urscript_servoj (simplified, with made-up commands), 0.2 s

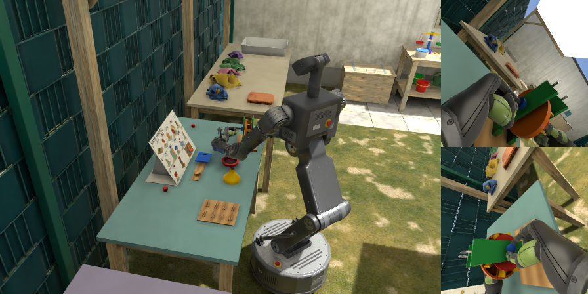R joints 29 31 -79 110 143 61 18, 469 -8 114, 67 74 -3, 64 -59 -50, 8, tips 16 31 124, 15 62 125, 7 45 63, -10 43 56, -22 42 50. L joints 30 20 -30 51 -43 61 156, 532 74 111, -24 -97 4, -97 24 -6, 0, tips 21 -44 80, 17 -48 124, 6 -44 74, -10 -40 66, -23 -39 60. Torso joints 464. Base. Camera -1195 1392 1282, 71 -48 -52, -55 -84 2
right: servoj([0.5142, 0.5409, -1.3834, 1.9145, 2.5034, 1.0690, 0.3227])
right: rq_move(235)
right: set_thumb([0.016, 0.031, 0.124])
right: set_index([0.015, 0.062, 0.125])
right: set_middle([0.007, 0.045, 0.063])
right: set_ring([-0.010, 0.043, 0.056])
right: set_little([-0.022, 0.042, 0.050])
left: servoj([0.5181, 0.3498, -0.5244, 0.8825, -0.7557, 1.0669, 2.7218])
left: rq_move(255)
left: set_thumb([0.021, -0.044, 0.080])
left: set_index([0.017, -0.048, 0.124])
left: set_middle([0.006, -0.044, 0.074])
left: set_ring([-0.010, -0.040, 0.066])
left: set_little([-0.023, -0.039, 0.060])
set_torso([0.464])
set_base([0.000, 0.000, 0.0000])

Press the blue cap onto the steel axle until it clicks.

right: rq_move(255)
right: set_thumb([0.017, 0.038, 0.123])
right: set_index([0.016, 0.055, 0.123])
right: set_middle([0.006, 0.045, 0.063])
right: set_ring([-0.010, 0.043, 0.055])
left: set_index([0.017, -0.048, 0.125])
left: set_middle([0.006, -0.043, 0.074])
left: set_ring([-0.010, -0.041, 0.067])
left: set_little([-0.022, -0.039, 0.060])
set_base([0.000, 0.000, 0.0001])
